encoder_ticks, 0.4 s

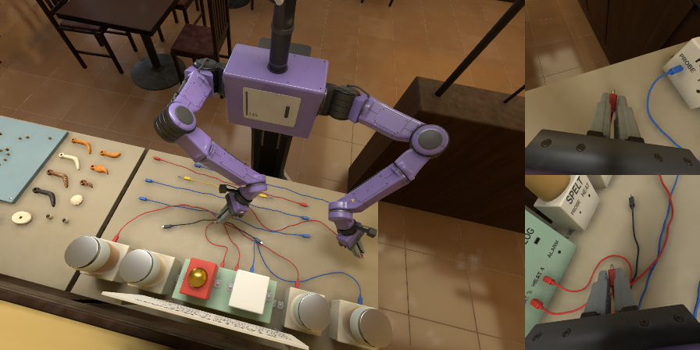R joints 108 2 46 106 -78 -101 22, 479 -101 78, 51 -52 -69, -83 -50 -24, 12. L joints 118 60 28 117 -113 -88 -25, 486 436 73, 38 60 -71, 84 -54 -1, 12. Torso joints 818. Base. Camera 745 72 993, -47 -6 -88, -21 98 5
3278,2070,2576,3249,1157,898,2299,12,3392,2736,2366,3375,764,1046,1764,12,818,0,0,2048

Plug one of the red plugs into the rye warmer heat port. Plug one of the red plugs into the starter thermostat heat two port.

3236,2088,2599,3222,873,1019,2177,0,3389,2745,2371,3331,607,1254,1536,0,820,0,0,2048
